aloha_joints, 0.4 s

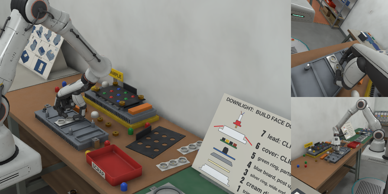R joints -4 29 110 18 75 -159, 480 151 41, -1 1 -100, -45 89 2, 12, tips 24 42 155, 25 87 157, 9 64 89, -15 61 79, -31 60 72. Torso joints 502. Base. Camera -459 -1275 909, 64 65 -41, 72 -69 1
[-0.074, 0.498, 1.928, 0.316, 1.316, -2.768, 0.09, 0.024, 0.042, 0.155, 0.025, 0.087, 0.157, 0.009, 0.064, 0.089, -0.015, 0.061, 0.079, -0.031, 0.060, 0.072, 0.502, 0.000, 0.000, 0.000]

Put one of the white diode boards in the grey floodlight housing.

[-0.074, 0.515, 1.930, 0.329, 1.298, -2.776, 0.00, 0.025, 0.050, 0.152, 0.026, 0.079, 0.153, 0.009, 0.064, 0.089, -0.015, 0.062, 0.079, -0.031, 0.059, 0.072, 0.502, 0.000, 0.000, 0.000]
